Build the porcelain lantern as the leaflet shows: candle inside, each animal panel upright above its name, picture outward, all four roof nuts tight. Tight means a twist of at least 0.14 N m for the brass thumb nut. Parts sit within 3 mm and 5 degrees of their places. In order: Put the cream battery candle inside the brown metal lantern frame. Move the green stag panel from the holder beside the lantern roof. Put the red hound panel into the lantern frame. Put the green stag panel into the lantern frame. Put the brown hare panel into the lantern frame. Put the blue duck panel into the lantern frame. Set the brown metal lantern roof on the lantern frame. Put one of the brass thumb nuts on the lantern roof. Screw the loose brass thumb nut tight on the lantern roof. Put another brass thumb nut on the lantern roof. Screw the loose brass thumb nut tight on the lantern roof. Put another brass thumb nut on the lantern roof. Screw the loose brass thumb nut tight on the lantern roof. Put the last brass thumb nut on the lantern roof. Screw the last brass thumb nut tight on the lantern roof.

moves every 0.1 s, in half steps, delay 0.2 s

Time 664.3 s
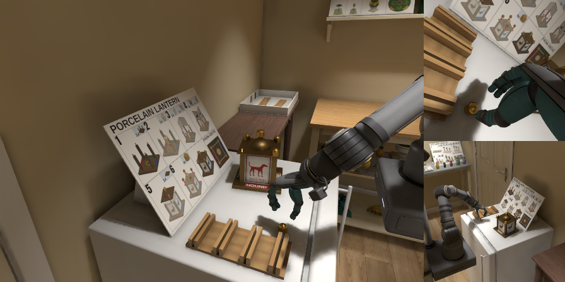C524 R539602373500600500431500572033t513516605i518562605m503562605e624512370

R500500503500500500500
hold
R500500503t500501500i500499500
R500510503t500505499i500496499m500498499
R499520502t499502500i500499500m500498500
R499530502t500506499i500496499
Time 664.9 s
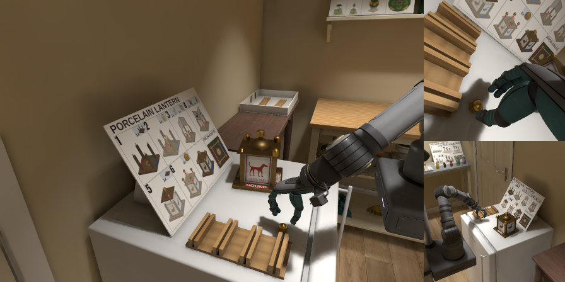C524 R539603373500600500431500572033t513517605i518562605m503562605e624513370

R499534502t500499500i500501500
R499534504
R500530503
R500520503
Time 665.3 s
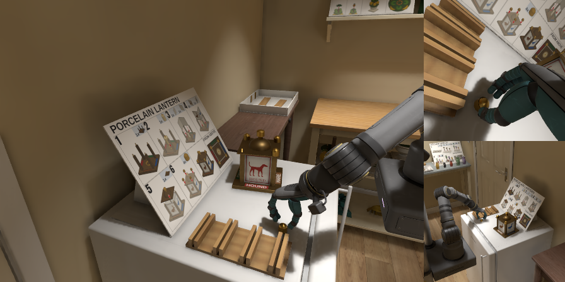C524 R539608373500600500431500572028t513520604i518560605m503561605e622516367

hold
hold
R499500502
hold
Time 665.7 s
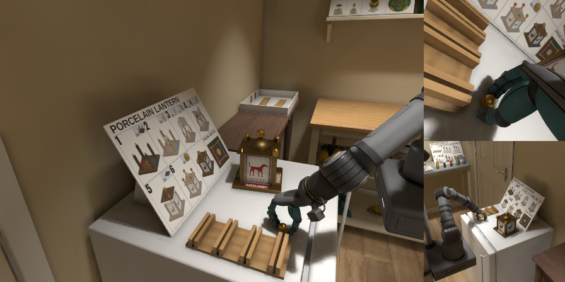C524 R539611373500600500431500572029t513518604i518561605m503561605e621517366

Rt500502500i500498500m500497500
Rt500504500i500496500m500495500
Rm500495500
Rt500503500i500496500m500495500
Rt500503500i500496500m500495500
Rt500503500i500496500m500495500
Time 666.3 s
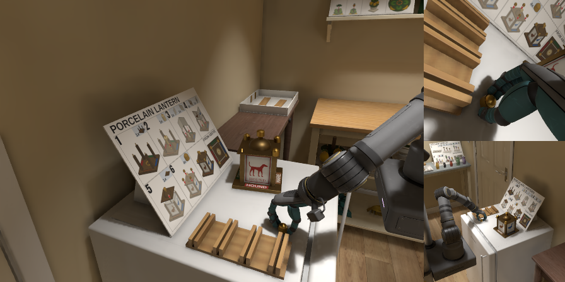C524 R539611373500600500431500572022t513522604i518557605m503556605e621517366

Rt500503500i500496500m500494499
Rt499498500i500496500m500500499
Rt500502499i500499499m500499499
Rt500508498i500498499m500498499
